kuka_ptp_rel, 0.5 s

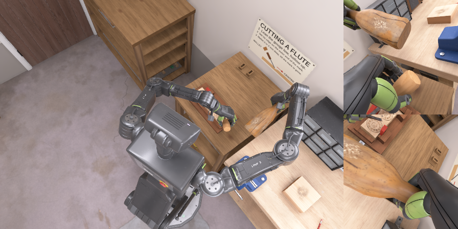R joints 104 36 -103 55 110 -82 -55, 594 -305 1090, -7 -41 -91, 30 86 -42, 0, tips 14 46 121, 21 48 125, 4 46 123, -12 47 122, -28 49 109. L joints 66 19 -73 106 61 -59 31, 407 -119 1009, -14 -24 -96, -56 82 -12, 32, tips 16 -22 124, 21 -69 126, 4 -68 125, -12 -64 121, -27 -64 109. Torso joints 479. Base. Camera -173 -203 2278, 33 26 -91, 59 -81 -2

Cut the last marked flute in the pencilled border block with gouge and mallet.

R: PTP_REL {A1 -0.41, A2 -0.43, A3 1.18, A4 -2.13, A5 2.34, A6 -4.44, A7 -2.58}
R: SET_index({index_x -0.1, index_y -0.9, index_z -1.0})
L: PTP_REL {A1 -1.73, A2 0.73, A3 2.41, A4 0.30, A5 -9.62, A6 -3.98, A7 20.44}
L: GRIP(17.2)
